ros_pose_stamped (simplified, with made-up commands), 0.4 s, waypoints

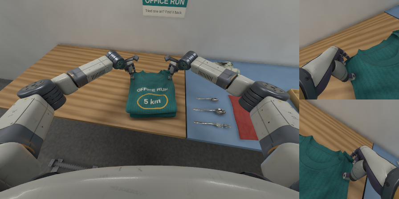R 714 -131 84, 0 26 -97, 100 -2 -1, 36, tips 15 12 125, 15 82 126, 6 43 74, -10 41 65, -22 39 60. L 718 108 83, -1 -25 -97, -100 2 1, 37, tips 14 -11 125, 15 -83 125, 7 -43 74, -10 -41 66, -22 -39 59. Base. Head 0 54. Camera 123 0 609, 59 0 -81, 0 -100 0
right_pose: {position: {x: 0.7138, y: -0.1307, z: 0.0840}, orientation: {x: -0.709, y: -0.693, z: -0.091, w: 0.092}}
right_gripper: {position: 0.0361}
right_thumb: {thumb_x: 0.0148, thumb_y: 0.0117, thumb_z: 0.1247}
right_index: {index_x: 0.0150, index_y: 0.0820, index_z: 0.1256}
right_middle: {middle_x: 0.0061, middle_y: 0.0434, middle_z: 0.0743}
right_ring: {ring_x: -0.0100, ring_y: 0.0405, ring_z: 0.0653}
right_little: {little_x: -0.0215, little_y: 0.0392, little_z: 0.0597}
left_pose: {position: {x: 0.7182, y: 0.1078, z: 0.0832}, orientation: {x: 0.694, y: -0.709, z: 0.087, w: 0.093}}
left_gripper: {position: 0.0368}
left_thumb: {thumb_x: 0.0144, thumb_y: -0.0113, thumb_z: 0.1245}
left_index: {index_x: 0.0149, index_y: -0.0826, index_z: 0.1252}
left_middle: {middle_x: 0.0066, middle_y: -0.0435, middle_z: 0.0742}
left_ring: {ring_x: -0.0098, ring_y: -0.0407, ring_z: 0.0657}
left_little: {little_x: -0.0216, little_y: -0.0394, little_z: 0.0589}
base: {forward: 0.0000, left: 0.0000, turn_left: 0.000}
head: {pan: 0.000, tilt: 0.944}

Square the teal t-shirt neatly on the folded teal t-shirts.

right_pose: {position: {x: 0.7172, y: -0.1304, z: 0.0916}, orientation: {x: -0.690, y: -0.699, z: -0.188, w: -0.005}}
right_gripper: {position: 0.0390}
right_thumb: {thumb_x: 0.0146, thumb_y: 0.0090, thumb_z: 0.1247}
right_index: {index_x: 0.0150, index_y: 0.0839, index_z: 0.1256}
right_middle: {middle_x: 0.0061, middle_y: 0.0435, middle_z: 0.0744}
right_ring: {ring_x: -0.0100, ring_y: 0.0406, ring_z: 0.0656}
right_little: {little_x: -0.0213, little_y: 0.0393, little_z: 0.0593}
left_pose: {position: {x: 0.7227, y: 0.1077, z: 0.0897}, orientation: {x: 0.674, y: -0.715, z: 0.186, w: -0.003}}
left_gripper: {position: 0.0395}
left_thumb: {thumb_x: 0.0145, thumb_y: -0.0089, thumb_z: 0.1244}
left_index: {index_x: 0.0149, index_y: -0.0844, index_z: 0.1251}
left_middle: {middle_x: 0.0066, middle_y: -0.0435, middle_z: 0.0743}
left_ring: {ring_x: -0.0098, ring_y: -0.0408, ring_z: 0.0659}
left_little: {little_x: -0.0213, little_y: -0.0395, little_z: 0.0585}
base: {forward: 0.0001, left: 0.0005, turn_left: 0.000}
